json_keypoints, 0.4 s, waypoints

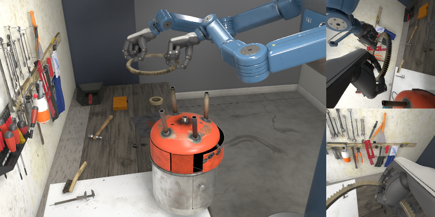R 960 -353 634, 29 34 -90, 80 -60 3, 5, tips 25 46 154, 26 80 157, 9 64 89, -15 61 79, -31 59 73. L 759 -197 641, 40 36 -84, -80 59 -12, 4, tips 25 -49 154, 28 -83 157, 9 -64 89, -14 -61 79, -31 -59 72. Camera 966 1280 1218, -9 -88 -47, -99 11 -3
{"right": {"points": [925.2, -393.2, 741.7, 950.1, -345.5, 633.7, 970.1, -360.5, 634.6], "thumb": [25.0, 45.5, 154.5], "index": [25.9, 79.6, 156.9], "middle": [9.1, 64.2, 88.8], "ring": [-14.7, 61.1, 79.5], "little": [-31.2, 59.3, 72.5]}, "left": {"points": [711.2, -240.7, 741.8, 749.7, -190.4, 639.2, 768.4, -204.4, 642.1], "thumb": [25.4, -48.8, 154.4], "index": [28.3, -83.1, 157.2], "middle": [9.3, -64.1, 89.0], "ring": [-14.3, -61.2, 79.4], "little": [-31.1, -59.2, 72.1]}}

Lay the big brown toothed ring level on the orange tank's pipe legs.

{"right": {"points": [898.0, -254.8, 786.7, 918.5, -208.3, 677.5, 935.8, -218.3, 678.4], "thumb": [26.8, 65.2, 145.4], "index": [29.9, 61.8, 146.0], "middle": [9.1, 63.4, 89.4], "ring": [-15.1, 61.6, 79.0], "little": [-30.5, 59.3, 72.7]}, "left": {"points": [668.1, -128.4, 783.5, 700.5, -76.9, 679.6, 717.8, -86.8, 682.0], "thumb": [26.2, -65.4, 146.0], "index": [28.6, -65.7, 146.7], "middle": [9.4, -64.1, 88.9], "ring": [-14.7, -60.9, 79.5], "little": [-30.3, -58.6, 72.7]}}
